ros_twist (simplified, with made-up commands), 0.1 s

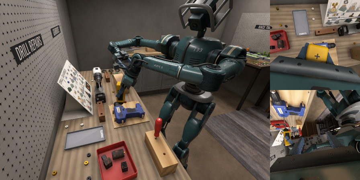R 357 -288 269, -17 85 -50, -98 -20 -1, 78. L 558 -69 223, 39 -30 -87, -61 -80 0, 42. Base. Camera 844 475 592, -51 -70 -50, -82 57 3

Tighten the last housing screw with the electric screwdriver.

right_twist: {linear: {x: 0.000, y: 0.000, z: 0.000}, angular: {x: 0.00, y: 0.00, z: 0.00}}
right_gripper: {position: 0.078}
left_twist: {linear: {x: -0.002, y: -0.004, z: -0.038}, angular: {x: 0.00, y: 0.00, z: 0.00}}
left_gripper: {position: 0.032}
cmd_vel: {linear: {x: 0.000, y: 0.000}, angular: {z: 0.00}}
